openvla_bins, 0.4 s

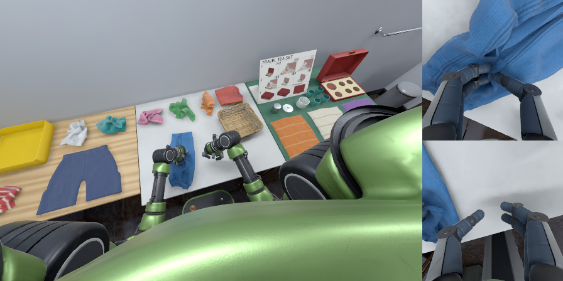R 11 94 826, 0 44 90, 100 -1 0, 29, tips 0 -23 145, 12 22 147, -12 22 146. L -176 121 887, 0 44 90, 60 -72 35, 0, tips 0 5 138, 12 -10 142, -12 -11 142. Base. Camera 1658, 0 -44 -90

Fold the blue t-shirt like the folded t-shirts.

128 128 128 128 128 128 58 128 128 128 128 128 128 128 128 128 126 117 108 129 133 138 63 128 148 137 128 113 133 128 113 134 128 128 128
